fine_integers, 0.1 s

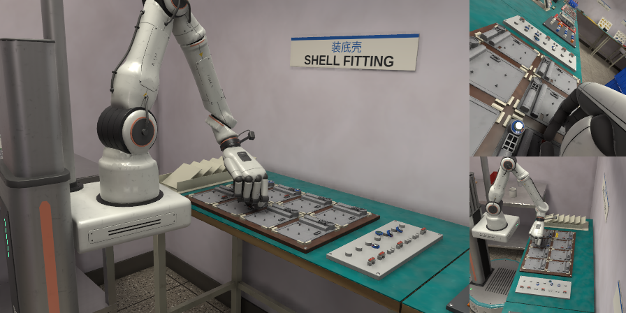R 431 -44 4, 1 -1 -100, -1 -100 1, 0, tips 24 53 155, 26 77 157, 9 64 89, -14 60 79, -31 59 72. Base. Camera -341 -998 456, 58 78 -23, 81 -59 2
43125,-4433,376,31338,-108,118,0,2380,5288,15467,2626,7716,15725,945,6358,8874,-1408,6033,7931,-3112,5929,7187,0,0,0

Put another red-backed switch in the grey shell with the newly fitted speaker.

43149,-4245,823,31337,-99,118,210,2379,4681,15465,2475,8365,15724,944,6313,9175,-1419,6051,8116,-3033,5828,7433,-7,0,0
